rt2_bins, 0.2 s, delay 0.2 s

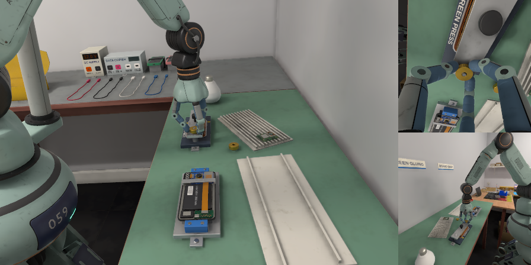R 310 305 53, 0 0 -100, 100 3 0, 22, tips 0 -19 146, 17 7 146, -11 17 146. Base. Camera 531 -441 430, -24 86 -45, 97 23 -8

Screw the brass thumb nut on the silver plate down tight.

0 128 128 128 126 128 39 242 128 128 128 128 128 128 128 128 128 128 128 128
